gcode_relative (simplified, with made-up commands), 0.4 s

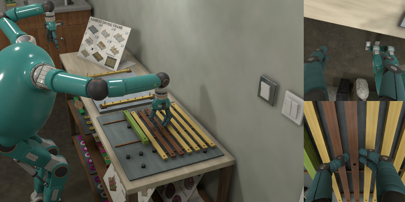R 500 -559 37, -2 1 -100, 99 -15 -2, 22, tips 0 -20 145, 12 19 147, -12 19 147. L 291 404 190, 0 0 -100, 0 -100 0, 126, tips 0 75 145, 12 -74 147, -12 -74 147. Base. Camera -269 -1778 958, 45 75 -48, 86 -51 0

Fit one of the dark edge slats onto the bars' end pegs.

T1 G91 G1 X0.0 Y0.0 Z0.0 A0.0 B0.0 C0.0 S37.6
T1 M100 (thumb) 0.0 -6.0 0.0
T1 M100 (index) 0.0 5.9 0.0
T1 M100 (middle) 0.0 5.9 0.0
